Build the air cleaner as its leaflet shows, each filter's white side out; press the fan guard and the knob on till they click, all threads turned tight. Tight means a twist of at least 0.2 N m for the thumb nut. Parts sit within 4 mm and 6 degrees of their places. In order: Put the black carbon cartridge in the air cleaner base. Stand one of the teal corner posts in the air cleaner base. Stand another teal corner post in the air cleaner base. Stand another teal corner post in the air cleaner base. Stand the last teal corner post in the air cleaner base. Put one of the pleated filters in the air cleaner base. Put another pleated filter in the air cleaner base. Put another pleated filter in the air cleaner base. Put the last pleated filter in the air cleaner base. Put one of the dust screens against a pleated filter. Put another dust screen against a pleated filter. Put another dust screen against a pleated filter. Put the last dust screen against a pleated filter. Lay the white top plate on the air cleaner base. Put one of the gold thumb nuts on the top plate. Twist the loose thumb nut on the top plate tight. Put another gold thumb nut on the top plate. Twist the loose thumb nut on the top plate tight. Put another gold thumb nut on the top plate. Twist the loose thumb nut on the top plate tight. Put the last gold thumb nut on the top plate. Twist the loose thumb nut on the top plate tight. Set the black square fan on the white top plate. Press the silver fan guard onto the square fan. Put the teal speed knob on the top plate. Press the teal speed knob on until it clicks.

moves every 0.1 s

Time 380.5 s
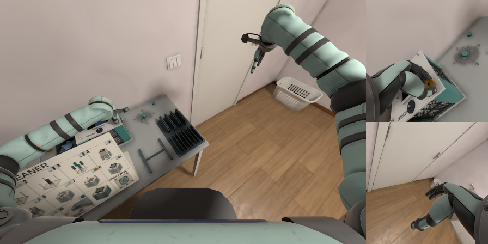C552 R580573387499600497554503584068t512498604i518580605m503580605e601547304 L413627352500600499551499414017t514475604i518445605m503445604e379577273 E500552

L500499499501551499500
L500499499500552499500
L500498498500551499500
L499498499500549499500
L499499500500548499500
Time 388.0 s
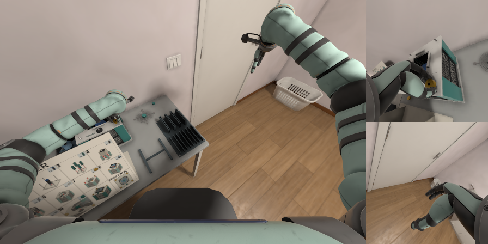C552 R580573387499600496554503584068t512498604i518580605m503580605e600547304 L413627352499600500592501462018t513475604i518445605m503445604e388580283 E500552

L499499498500543499500t501484495i499511497m501506499
L500499498500549500500t500482494i499512496m501506498
L500499499500551500500
L500499499500551499500e478475478
L500499498500552499500
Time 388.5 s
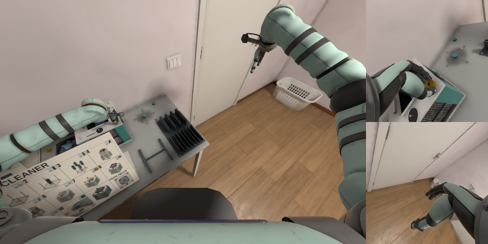C552 R580573388499600497554503584068t512498604i518580605m503580605e601547305 L413627352499600499537499407017t514475604i518445605m503445605e376571271 E500552

L500499498500551499500
L500499498500550499500
L499499499501548499500
L499499499501548499500
L499499500500548499500
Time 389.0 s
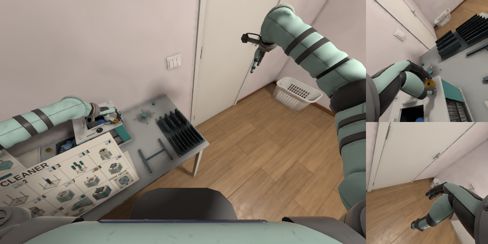C552 R580573388499600497554503584068t512498604i518580605m503580605e600547304 L413627352499600500439499421017t513475604i518445605m503445605e372563269 E500552

L500499500500549499500
L500499500500551499500
L501499500500551499500
L501499500500551499500
L501499500500551500500
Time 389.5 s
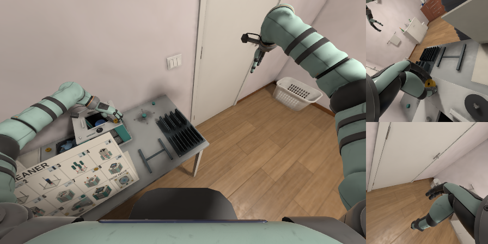C552 R580573388500600497554503584068t512498604i518580605m503580605e601547304 L412627352501600500400501503017t514475604i518445605m503445605e384570285 E500552

L502498499500551501500
L502498499500551501500
L502499499499550501500
L502498499499546501500
L502498499500539501500
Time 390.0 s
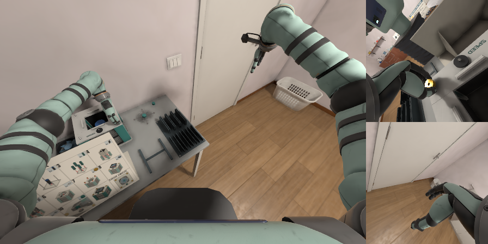C552 R580573387499600497554503584068t512498604i518580605m503580605e601547304 L412627352501600500443501582017t514475604i518446605m503445604e404568302 E500552

L502498498500523501500
hold
hold
Lt499486496i499508498m500505499
Lt499495499i500503500m500502500
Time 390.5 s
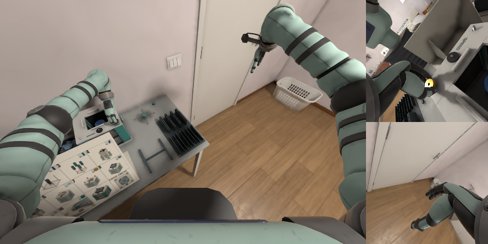C552 R580573387499600497554503584068t512498604i518580605m503580605e601547304 L412627352500600499460500592018t514476604i518445605m503445605e408568304 E500552

Lt500501500i500499500m500499500
Lt500501500
Lt500501500i500498500m500498500
Lt500502500i500498500m500497500
Lt499506500i500494500m500494500
Lt499506500
L500498498t499504500
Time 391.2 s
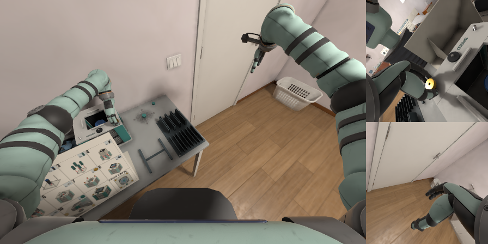C552 R580573387499600496554503584068t512498604i518580605m503580605e601547304 L413627352500600499460501592030t514482604i518439605m503439605e407568304 E500552

hold
Lm500499500
hold
L500498498500498500500
L500498498500484500500
L501498498501469500500
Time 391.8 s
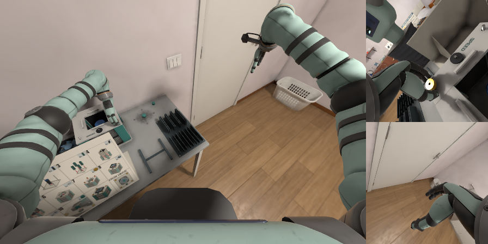C552 R580573387499600496554503584068t512498604i518580605m503580605e600547304 L412627352500600499451501587034t513484604i518438605m503438605e406568304 E500552

L500499497501458500500
L499499497500452499500
L499498498500450499500e463503468
L499498498500449499500
L500498498501449499500
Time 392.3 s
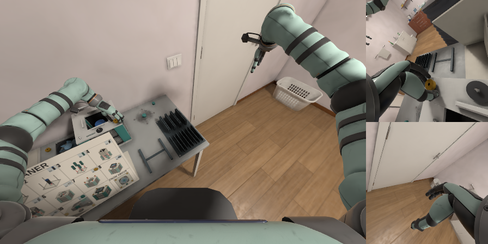C552 R580573387499600496554503584068t512498604i518580605m503580605e601547304 L413627352499600499400499508034t513484604i518438605m503437605e387570288 E500552

L500498499501449499500
L500498499501449499500
L501498499501449500500
L501499498501451500500
L501499498501452499500
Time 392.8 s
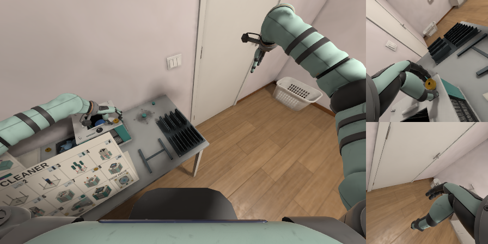C552 R580573388499600496554503584068t512498604i518580605m503580605e601547304 L412627352499600499436498423034t513484604i518438605m503437605e374565270 E500552

L501499498501453499500
L502498498501454499500
L502498499501453500500
L501498500501450501500
L500498500501449501500
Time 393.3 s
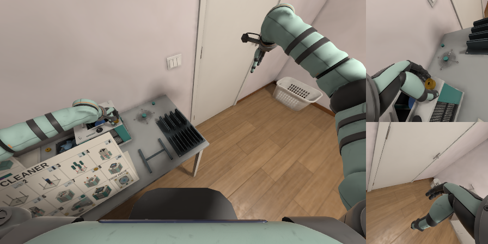C552 R580573388499600496554503584068t512498604i518580605m503580605e601547304 L413627352501600499522499402034t513484604i518438605m503437605e373566269 E500552

L501498500501449501500
L501498500501449501500
L500498499500449502500
L501498499499453502500e528513530
L501498499500459502500
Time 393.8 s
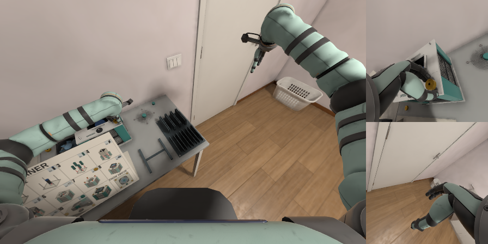C552 R580573388499600497554503584068t512498604i518580605m503580605e600547304 L413627352501600500591499459034t513484604i518438605m503437605e385577282 E500552

L501498499500473502500
hold
hold
hold
hold
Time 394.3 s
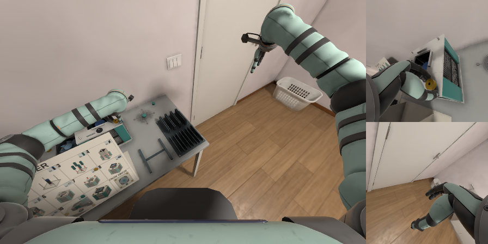C552 R580573387499600497554503584068t512498604i518580605m503580605e601547304 L413627352500600500596501474034t513484604i518438605m503437605e390577287 E500552

hold
L500499499500499500500
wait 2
Lt499499500
Lt499495500i500506500m500504500
Li500509500
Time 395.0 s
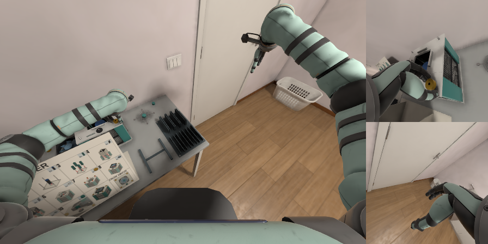C552 R580573387499600497554503584068t512498604i518580605m503580605e601547304 L413627352500600500597501475031t513482604i518439605m503438605e390577287 E500552

Lt500495500i500504500m500504500
Lt500496500i500502500m500504500
Lt500496500i499499500m500504500
Lt500501500m500504500
Lt501496499i500504499m501500500
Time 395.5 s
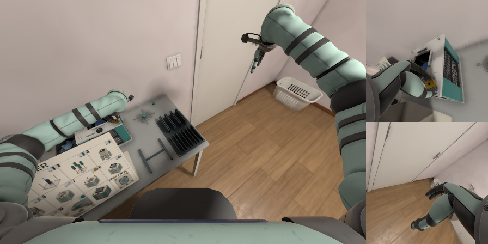C552 R580573387499600496554503584068t512498604i518580605m503580605e600547304 L413627352500600500597501475022t513478605i518442605m503444605e390577287 E500552

Lt501491497i500507498m500500499
Lm500501499
hold
Lt500493499
L499499499500501500500t501492498
L499499499500512500500t501489497i499507498m500502499
L500498499500527500500t501487496i499508498m500503499
L499499499500539499500t501485496i499509498
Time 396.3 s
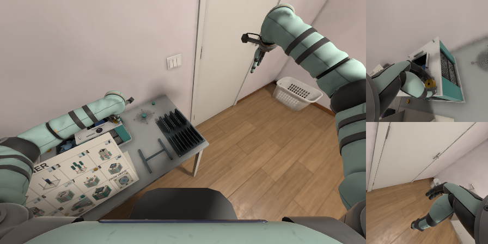C552 R580573387499600496554503584068t512498604i518580605m503580605e600547304 L412627352499600500590500456019t513476604i517444605m503445604e386577283 E500552

L499499499500547499500t501484495i500511497m501504499
L499499498500550500500t500482494m501504499
L499499498501551500500e476477474
L499499499501551499500t500482494i499512497m500505499
L499499499500552499500m500506498
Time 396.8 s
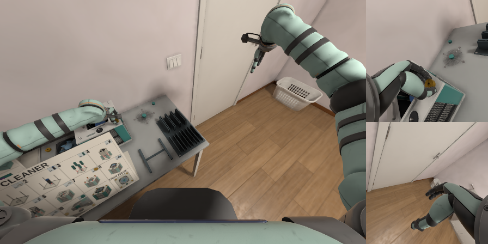C552 R580573388499600497554503584068t512498604i518580605m503580605e600547305 L413627352499600500519500402017t514475604i518445605m504445604e374567270 E500552

L499499499500550499500
L499499499500547499500
L498499499500546499500
L498499500500546499500
L499499500501547499500
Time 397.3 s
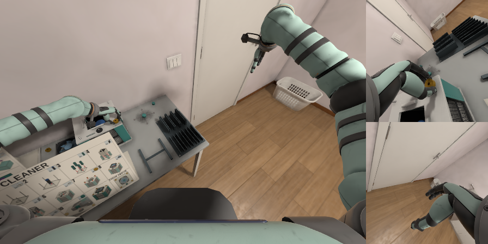C552 R580573388499600497554503584068t512498604i518580605m503580605e600547305 L412627352499600499434499425017t514475604i518445605m503445604e373562270 E500552

L500499500501549499500
L500499500500550499500
L500499500500551499500
L501499500500551500500t498482494
L501499500500551501500
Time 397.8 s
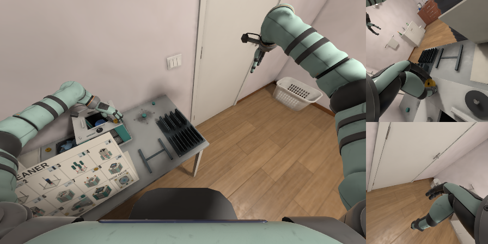C552 R580573388500600497554503584068t512498604i518580605m503580605e601547305 L412627352501600500400501499017t514475604i517445605m503445604e385570286 E500552

L501499500500551501500
L501499500500551501500
L501499499500549501500
L502499499500544501500
L502498499499534501500
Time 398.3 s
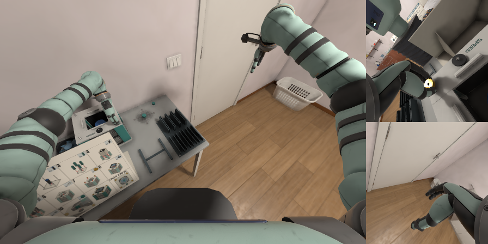C552 R580573388499600497554503584068t512498604i518580605m503580605e600547304 L412627352501600500440500580017t513475604i517445605m503445605e405568303 E500552

L502498499500518501500
L501498499500506501500
hold
hold
Lt499489497i500508498m500504499
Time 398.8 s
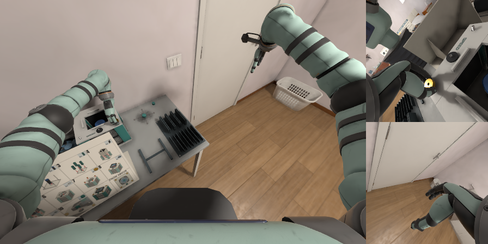C552 R580573387499600497554503584068t512498604i518580605m503580605e601547304 L412627352500600499461501592017t513475604i517445605m503445605e408568305 E500552

Lt500498500i500501500m500501500
Lt500501500i500499500m500499500
Lt500501500i500499500m500498500
L501499498t500502500i500498500m500498500
Lt500502500i500498500m500498500
Lt499507500i499494500m500495500
Li500495499
